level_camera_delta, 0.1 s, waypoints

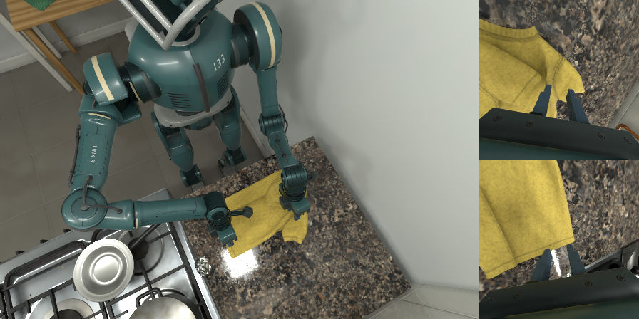R -22 921 67, 16 93 -33, 40 -37 -84, 30. L 199 923 151, 16 93 -33, 40 -37 -84, 30. Base. Camera 1124, 2 94 35, 100 -2 0

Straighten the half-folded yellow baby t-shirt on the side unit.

R511514471524500512500 L509514454524500511500 B501500500
